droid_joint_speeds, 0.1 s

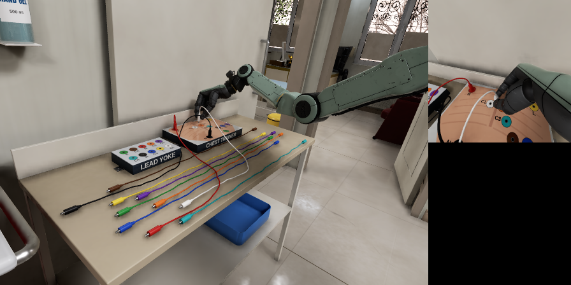R joints -3 48 57 38 -76 -4, 809 208 86, -21 53 -82, 95 32 -4, 0, tips 17 44 148, 23 68 150, 8 54 75, -13 51 67. Torso joints 548. Base. Camera -114 749 424, 76 -52 -40, -53 -85 9

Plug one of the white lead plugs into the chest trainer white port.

[0.00, 0.00, 0.00, 0.00, 0.00, 0.00, 1.00, -0.010, -0.050, 0.020, -0.010, 0.050, 0.020, 0.000, 0.000, 0.000, 0.000, 0.000, 0.000, 0.000, 0.000, 0.000, 0.00]
